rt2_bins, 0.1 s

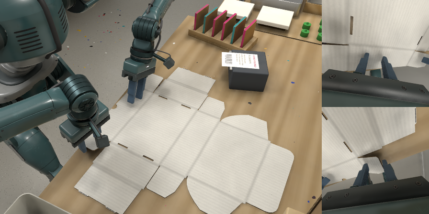R 373 -159 40, -17 10 -98, -19 -98 -7, 38. L 371 56 23, 0 -37 -93, -1 -93 37, 35. Base. Camera 777 -486 660, -35 61 -71, 87 50 0

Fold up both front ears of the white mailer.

0 128 131 132 131 133 137 172 128 128 128 128 128 128 173 128 128 128
